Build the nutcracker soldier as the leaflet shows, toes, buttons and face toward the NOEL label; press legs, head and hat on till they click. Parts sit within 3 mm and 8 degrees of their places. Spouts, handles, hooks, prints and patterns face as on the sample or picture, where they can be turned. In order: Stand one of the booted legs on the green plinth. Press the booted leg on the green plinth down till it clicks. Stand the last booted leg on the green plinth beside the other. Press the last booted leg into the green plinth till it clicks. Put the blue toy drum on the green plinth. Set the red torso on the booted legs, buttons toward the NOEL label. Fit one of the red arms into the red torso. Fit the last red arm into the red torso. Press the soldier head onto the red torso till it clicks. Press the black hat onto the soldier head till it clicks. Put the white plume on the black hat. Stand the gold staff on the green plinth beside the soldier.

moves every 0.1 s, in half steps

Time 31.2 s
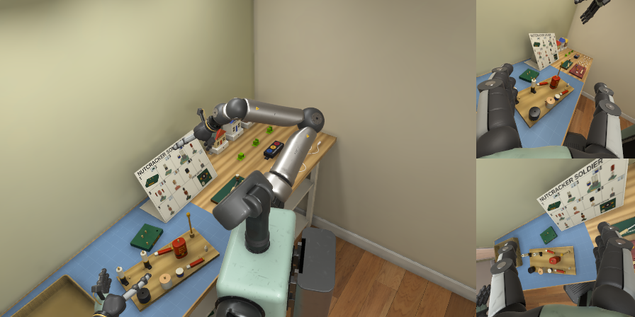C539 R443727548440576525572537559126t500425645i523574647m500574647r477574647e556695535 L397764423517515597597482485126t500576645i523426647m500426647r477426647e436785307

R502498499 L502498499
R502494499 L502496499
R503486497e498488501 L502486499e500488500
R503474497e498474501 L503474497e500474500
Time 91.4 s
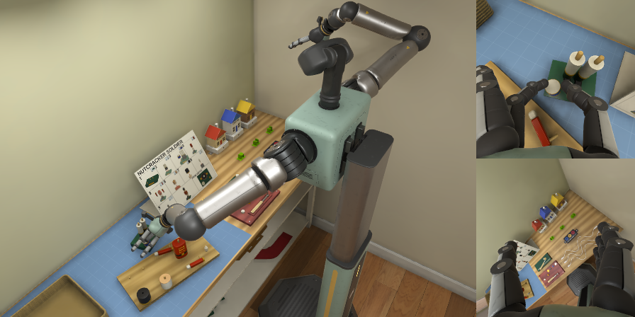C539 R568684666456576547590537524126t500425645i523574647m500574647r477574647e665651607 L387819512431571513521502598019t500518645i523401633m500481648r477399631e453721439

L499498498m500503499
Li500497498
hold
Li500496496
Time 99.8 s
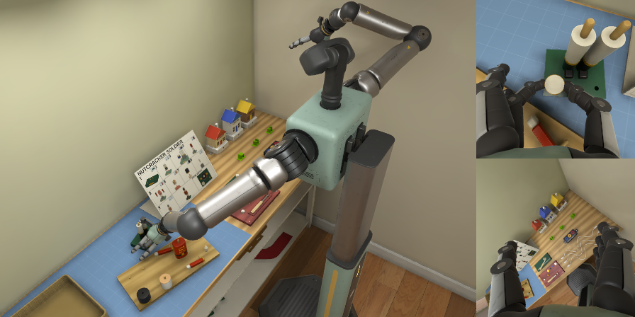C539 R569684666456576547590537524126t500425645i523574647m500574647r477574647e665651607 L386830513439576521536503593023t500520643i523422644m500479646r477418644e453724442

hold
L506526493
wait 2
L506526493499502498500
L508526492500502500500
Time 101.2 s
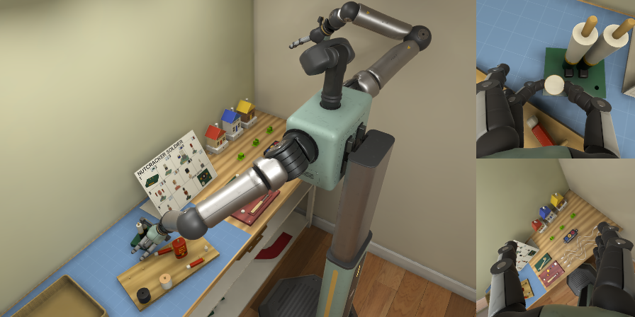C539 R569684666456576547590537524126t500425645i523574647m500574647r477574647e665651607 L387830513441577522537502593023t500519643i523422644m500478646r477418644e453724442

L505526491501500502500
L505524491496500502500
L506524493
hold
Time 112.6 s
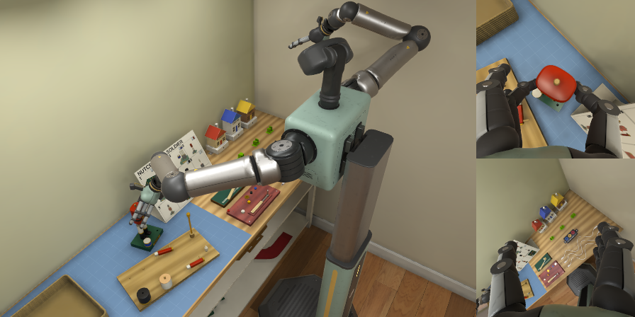C539 R568684666456576547590537524126t500425645i523574647m500574647r477574647e666652607 L380794526437577491486501599048t500534644i523423645m500468646r477418644e442706465

L501508497500500500500
L501508497
L502506499
L504506498
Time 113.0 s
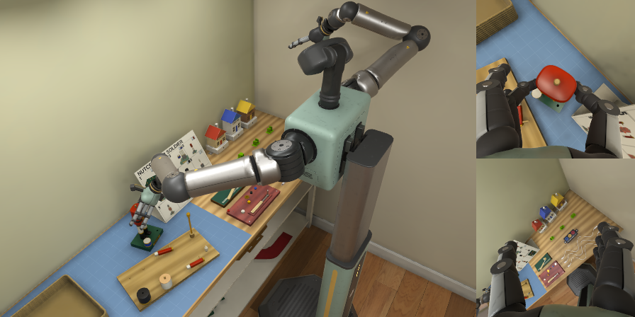C539 R568684666456576547590537524126t500425645i523574647m500574647r477574647e666652607 L380796526437577490486501599048t500534644i523423645m500468646r477418644e442707466

hold
hold
L501512497
L501518497
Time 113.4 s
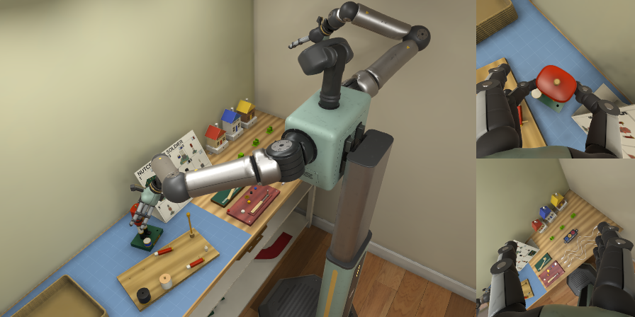C539 R568684666456576547590537524126t500425645i523574647m500574647r477574647e665651607 L380796526437577491486501599048t500534644i523423645m500468646r477418644e442707466

L503522497
L502524495
L502522495
hold
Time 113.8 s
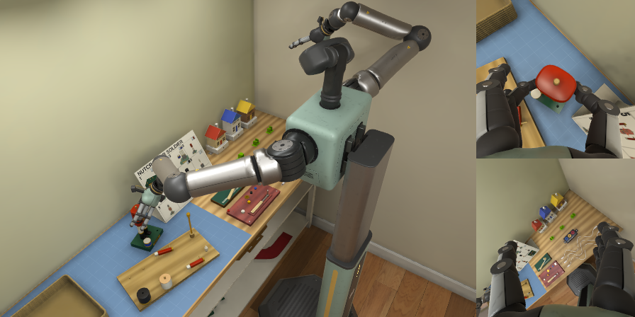C539 R569684666456576547590537524126t500425645i523574647m500574647r477574647e665651607 L380797526437577490486501599048t500534644i523423645m500467646r477418644e442708466

hold
hold
L502508495t500470490m500546479r500502500
L502502495t500476494i500500501m500538486r500502501
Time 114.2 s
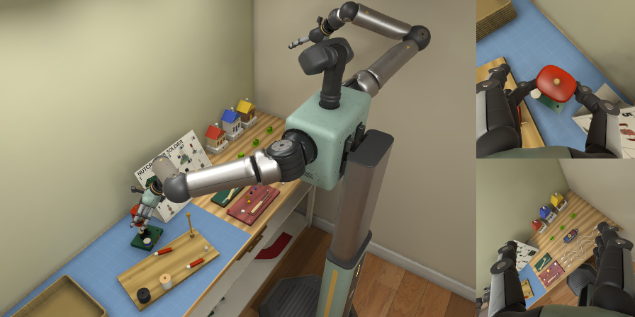C539 R568684667456576547590537524126t500425645i523574647m500574647r477574647e665651607 L380798526437577490486501599048t500534644i523423645m500467646r477419644e442708466

L500498496t500481496m500531490r500502501
L500496496t500486497i500501500m500522494r500502501
Lt500495499i500501500m500508499r500501500
L501496497t500499499m500500501r500499499
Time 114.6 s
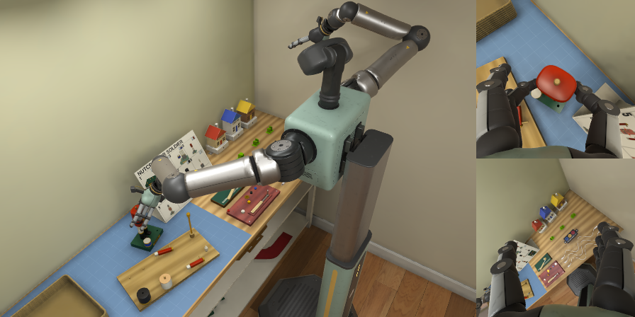C539 R568684666456576547590537524126t500425645i523574647m500574647r477574647e665652607 L380798526437577491487501599050t500535644i523423646m500467646r477421645e442708466

Lt500500499m500499500
hold
Lt500500499m500500499
Lt500502500i500498499m500498499r500498499
Lt500506501i500490495m500493500r500492496
Lt500507501i500486493m500494500r500487493
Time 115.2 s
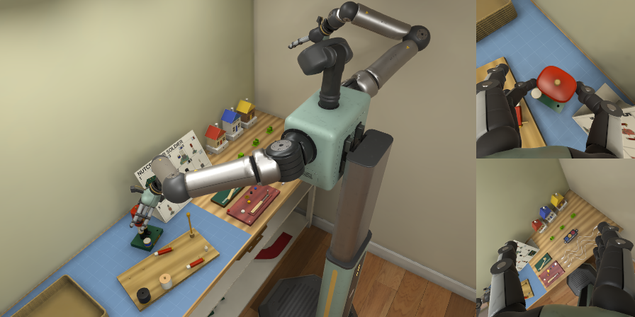C539 R568684666456576547590537524126t500425645i523574647m500574647r477574647e666652607 L380798526437577490486501599060t500540644i523418643m500461646r477415642e442708466

Lt500504501i500486492m500496500r500487492
Li500487491m500499500r500488491
Li500488491r500491492
L502496499i500491493r500493494
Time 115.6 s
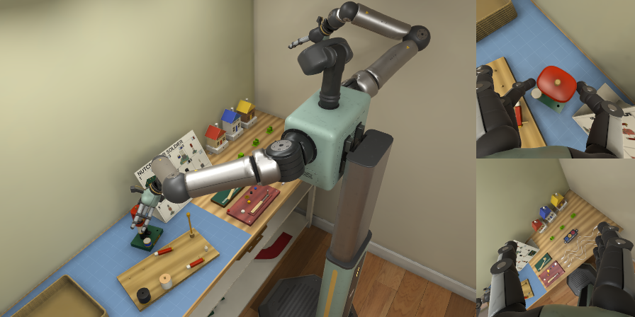C539 R568684666456576547590537524126t500425645i523574647m500574647r477574647e666652607 L380798525437577490486501599066t500543645i523402632m500459646r477401632e442708466

L504486498
L504472498i500497498
L501460497r500499499
L501456497
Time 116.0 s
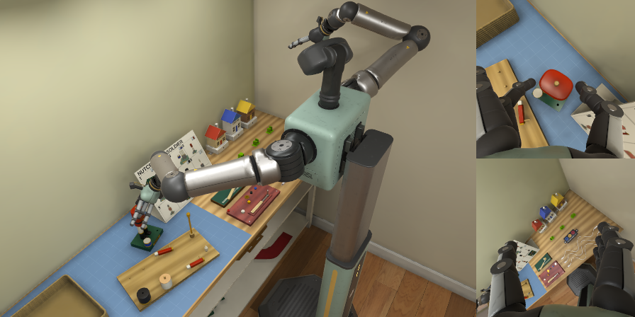C539 R568684666456576547590537524126t500425645i523574647m500574647r477574647e666652607 L380791525437577491486501599066t500543645i523397629m500459646r477398629e442706465

L502462499
L502474499r500499500
L502486499
hold
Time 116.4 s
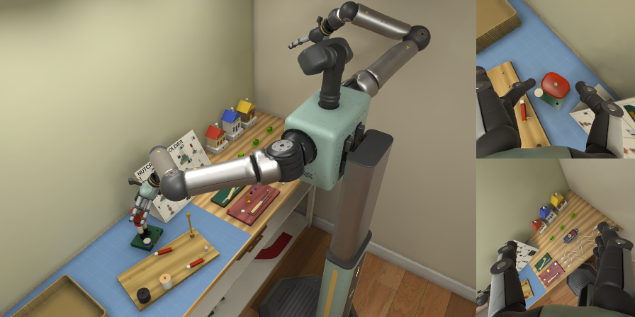C539 R568684666456576547590537524126t500425645i523574647m500574647r477574647e665652607 L380787526437577491487501599066t500543645i523397629m500459646r477397629e441703464

hold
Lt500498500m500502500
Lt500495500m500505500
Lt500492500m500509500
Lt500489500m500511500
Lt500488500m500512500
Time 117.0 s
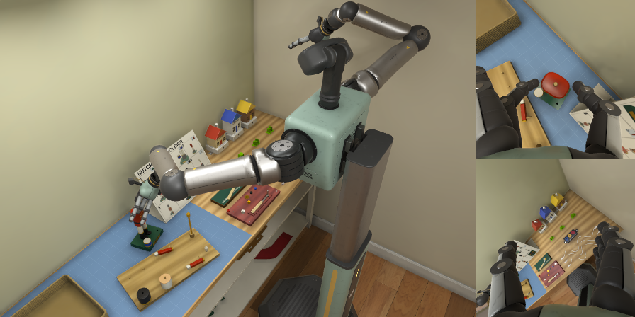C539 R568684666456576547590537524126t500425645i523574647m500574647r477574647e666652607 L380787526437577491486501599055t500538645i523397629m500465647r477397629e441703464

Lt500488500m500512500
Lt500488500m500512500
Lt500488500m500507500
Lt500496499m500505499r500501501
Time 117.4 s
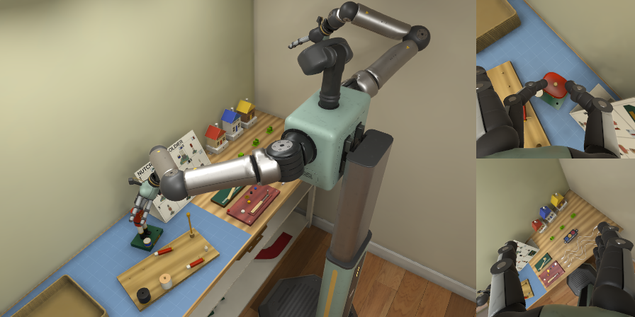C539 R568684666456576547590537524126t500425645i523574647m500574647r477574647e666652607 L380787526437577491486501599025t500523645i523397629m500480647r477397629e441703464

Lt500499500m500501500r500501500
Lt500498500m500503500r500500499
Lt500498499m500502499r500500499
Lt500494498i500502502m500508497r500502502
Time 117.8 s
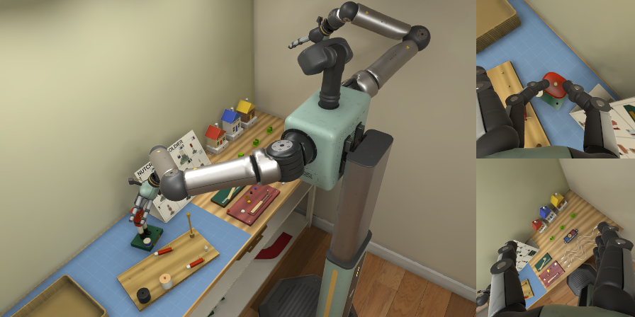C539 R568684666456576547590537524126t500425645i523574647m500574647r477574647e666652607 L380787526437577491486501599020t500521645i523397629m500482646r477399630e441703464

Lt500498500i500500499m500501500r500499500
Lt500499500i500501500m500502500
Lt500497499i500502502m500505499r500504503
L501500497t500502501i500497498m500498501r500501500
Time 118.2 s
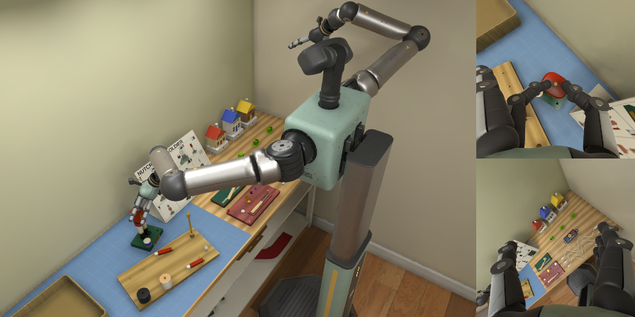C539 R568684666456576547590537524126t500425645i523574647m500574647r477574647e666652607 L380787526437577491486501599013t500517644i523402633m500487645r477398630e441703464

L501506497t500498500i500497497m500502500r500501500
L501514497t500501501i500496496m500496502r500497497
L501518497r500498499
L503520497i500497498
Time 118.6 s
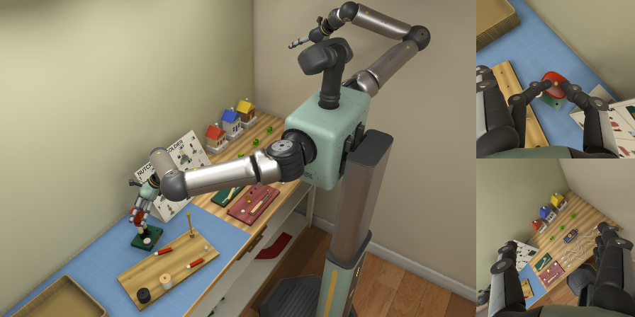C539 R568684666456576547590537524126t500425645i523574647m500574647r477574647e666651607 L380789526437577491486501599013t500517644i523401632m500486646r477398629e441704464

L504526494
L504532494i500496497
L501532493t500502502i500498498
Lt500503502m500498501
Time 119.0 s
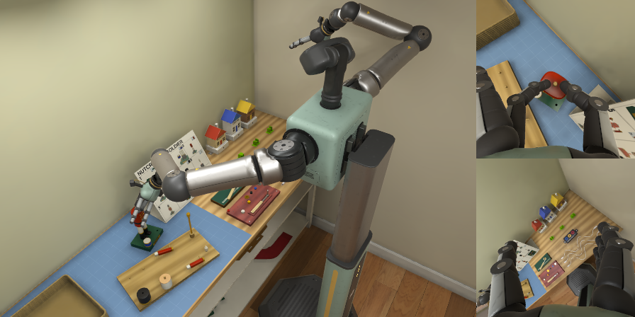C539 R569684666456576547590537524126t500425645i523574647m500574647r477574647e665651607 L380789526436576491486500599013t500516644i523398630m500485646r477398630e442705464

Li500499499
Lr500500499
L501528493t500504503
L501520493t500505503r500499499
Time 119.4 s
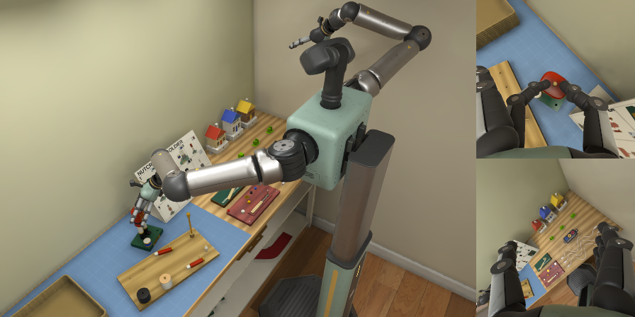C539 R569684666456576547590537524126t500425645i523574647m500574647r477574647e665651607 L380789526436576491486499599013t500515644i523399631m500484646r477399630e442705464

L502510495t500508503m500496501
L500504496t500513503m500492501
L500496496t500515503m500491501
L501486497t500515502m500492500
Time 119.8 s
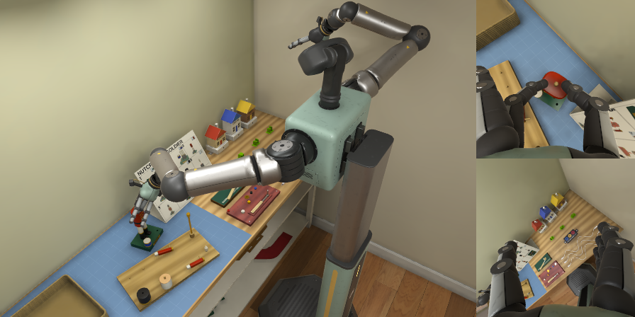C539 R568684666456576547590537524126t500425645i523574647m500574647r477574647e665651607 L380789526437577491486500599021t500519645i523399630m500480647r477397629e441704464

L502476499t500512501m500497500
L504472498t500501499m500501499
L504476498t500495499m500503500
L501486497
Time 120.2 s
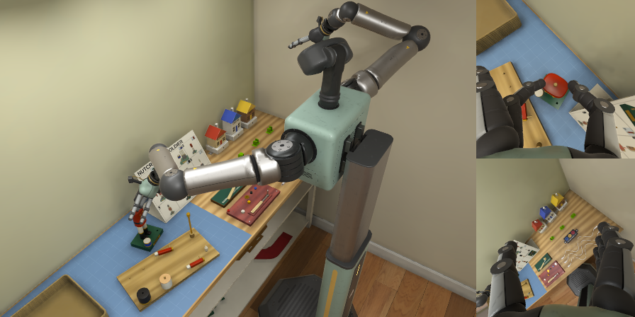C539 R568684666456576547590537524126t500425645i523574647m500574647r477574647e666652607 L380784526437577491487501599035t500529646i523399630m500476647r477397629e441702464

L501494497t500495499
Lm500501500
hold
L503496497i500499499m500501500
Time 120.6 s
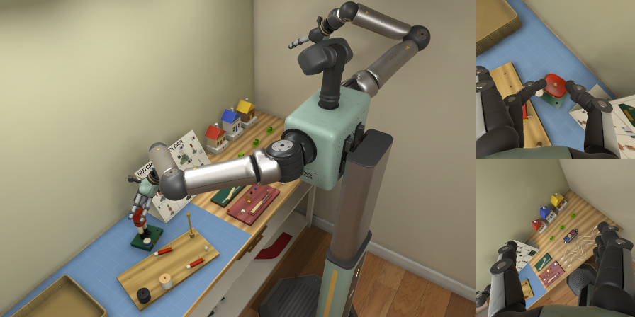C539 R568684666456576547590537524126t500425645i523574647m500574647r477574647e665651607 L380784526437577491486501599029t500524645i523399630m500478647r477397629e441702464

L510488487500498500500t500498500i500498498
L519482477502494499500
L532494463501492497500
L541516453502490495500e505500476
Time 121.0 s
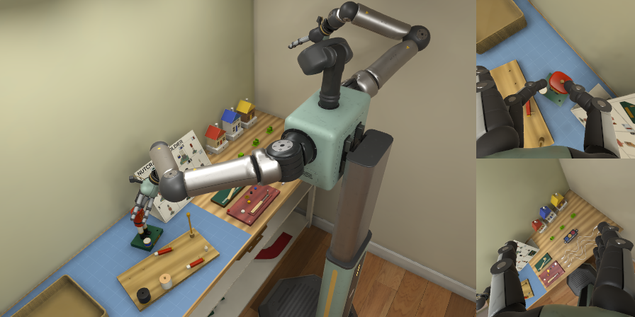C539 R568684666456576547590537524126t500425645i523574647m500574647r477574647e666652607 L384782521438578489483501599026t500523645i523399631m500479647r477397629e441701460

L542548450502488495500
L539574453500486496500
L535588455500486496500
L533588460503488497500
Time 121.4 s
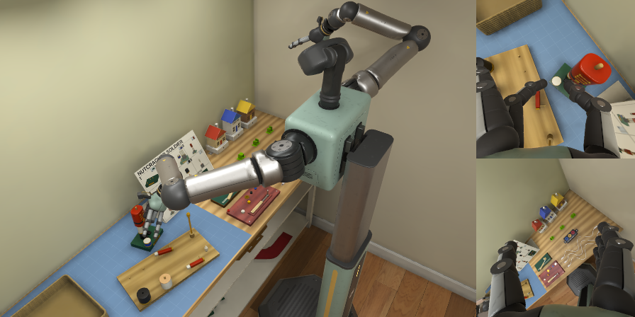C539 R568684666456576547590537524126t500425645i523574647m500574647r477574647e665651607 L391794512442580485475500597026t500523645i523399631m500479647r477397629e443706456

L533588460503490497500
L535586459500490496500
L530576464501490497500
L525564470501492497500
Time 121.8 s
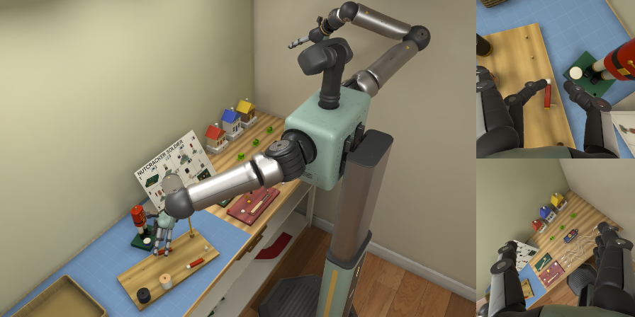C539 R568684666456576547590537524126t500425645i523574647m500574647r477574647e665652607 L399815503446582480466500594026t500522645i523399631m500479647r477397629e445714454

L518544480501496497500
L514528486501498497500
L508512492
hold
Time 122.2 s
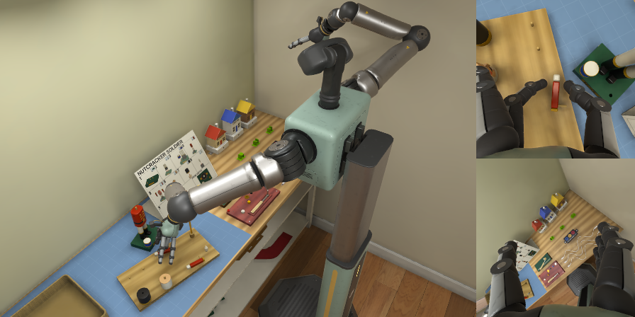C539 R568684666456576547590537524126t500425645i523574647m500574647r477574647e665651607 L402822500448583479464500593026t500522645i523399631m500479647r477397629e447717453

hold
hold
L498514501
L496528502
L498538501
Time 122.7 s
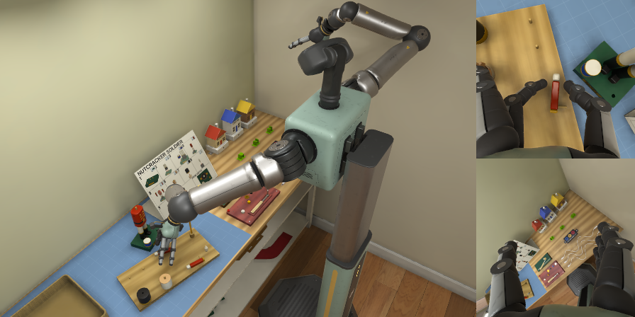C539 R568684666456576547590537524126t500425645i523574647m500574647r477574647e665651607 L402824500448583479464500593026t500522645i523399631m500479647r477397629e447718455

L497538499
L501534497
L502524499
L502512499
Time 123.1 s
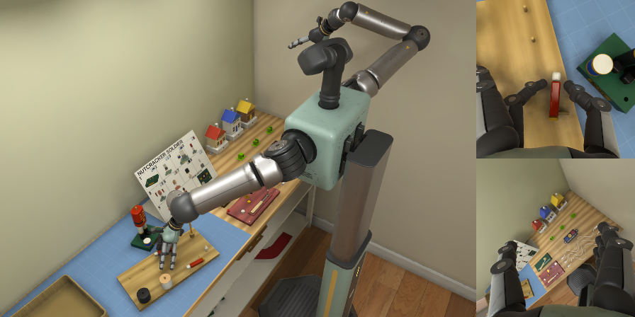C539 R568684666456576547590537524126t500425645i523574647m500574647r477574647e665652607 L401833501448583479464500593026t500522645i523399631m500479647r477397629e448722457

hold
hold
Lt500498500i500498498m500502500
Lt500494500m500506500
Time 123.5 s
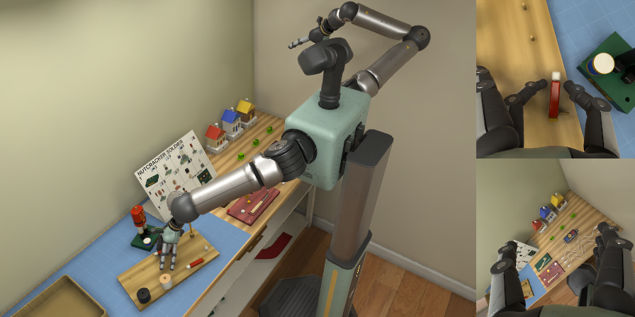C539 R568684666456576547590537524126t500425645i523574647m500574647r477574647e665651607 L401833501448583480464500593025t500522645i523399631m500479647r477397629e448722457

hold
Lt500494500i500498498m500506500
Lt500494500m500506500
Lt500494500m500506500
